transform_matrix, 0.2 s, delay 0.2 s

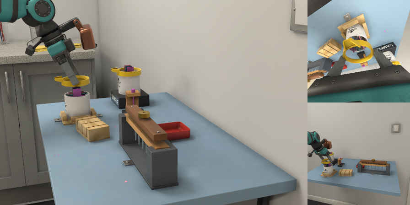R 553 170 974, 43 -1 -90, 4 100 0, 84. Camera 580 -1063 1238, 17 95 -28, 98 -18 -1
matrix: -0.904 0.039 0.425 0.553 0.037 0.999 -0.013 0.170 -0.426 0.004 -0.905 0.974; gripper: 0.084

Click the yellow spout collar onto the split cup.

matrix: -0.905 0.039 0.424 0.553 0.033 0.999 -0.020 0.169 -0.425 -0.004 -0.905 0.967; gripper: 0.074
